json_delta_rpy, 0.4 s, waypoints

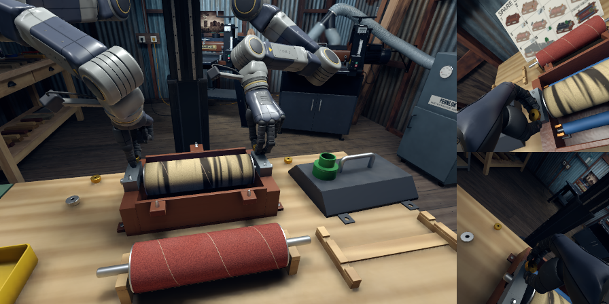R 422 -144 116, 0 1 -100, -99 -11 0, 18, tips 15 31 124, 23 64 125, 6 64 125, -11 43 56, -22 42 51. L 419 155 117, 0 -2 -100, -98 -20 0, 18, tips 14 -30 124, 24 -62 126, 6 -63 125, -10 -43 56, -22 -42 50. Base. Camera 931 -14 397, -86 16 -48, 18 98 0

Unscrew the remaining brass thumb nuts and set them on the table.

{"right": {"position": {"x": 0.6, "y": 0.6, "z": -0.1}, "rotation": {"roll": -0.3, "pitch": 0.1, "yaw": 11.0}, "grip": 0.05, "thumb": {"thumb_x": -0.3, "thumb_y": 0.7, "thumb_z": -0.1}, "index": {"index_x": 0.1, "index_y": 0.2, "index_z": 0.0}, "middle": {"middle_x": 0.0, "middle_y": 0.4, "middle_z": 0.1}, "ring": {"ring_x": 0.3, "ring_y": -0.1, "ring_z": 0.1}, "little": {"little_x": 0.4, "little_y": 0.0, "little_z": 0.0}}, "left": {"position": {"x": 0.0, "y": 0.1, "z": -0.5}, "rotation": {"roll": 0.8, "pitch": 0.1, "yaw": 10.9}, "grip": 0.05, "thumb": {"thumb_x": 0.4, "thumb_y": -0.5, "thumb_z": 0.1}, "index": {"index_x": -0.1, "index_y": 0.2, "index_z": 0.0}, "middle": {"middle_x": -0.3, "middle_y": -0.1, "middle_z": 0.0}, "ring": {"ring_x": -0.1, "ring_y": -0.2, "ring_z": -0.1}, "little": {"little_x": 0.4, "little_y": 0.0, "little_z": -0.1}}, "base": {"forward": 0.1, "left": 0.0, "turn_left": 0.0}}
